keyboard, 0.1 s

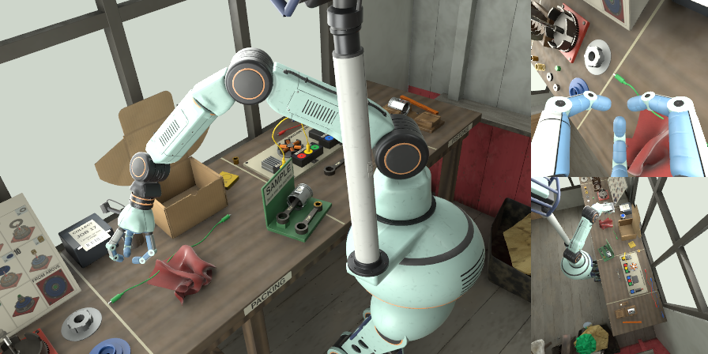R -446 847 874, -37 84 -40, 56 54 63, 26, tips 0 -22 133, 18 10 133, -18 11 133. Base. Camera 947, -6 58 81, 99 11 0

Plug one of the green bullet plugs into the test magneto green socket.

> a5 f10 s5 k1
